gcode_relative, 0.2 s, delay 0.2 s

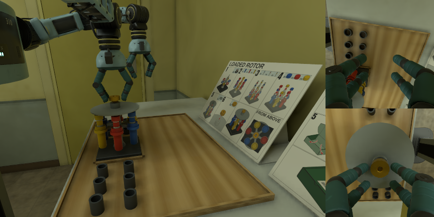R 415 -67 185, 0 0 -100, -100 1 0, 37, tips 18 -27 131, 19 27 132, -19 26 131, -19 -26 131. L 517 127 228, 0 0 -100, 99 14 0, 44, tips 18 30 131, 19 -30 131, -19 -30 131, -19 30 131. Base. Camera 449 -638 301, 19 94 -28, 98 -21 -3

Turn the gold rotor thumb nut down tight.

T1 G91 G1 X-5.3 Y-6.7 Z0.2 A0.1 B0.0 C23.8 S37.2
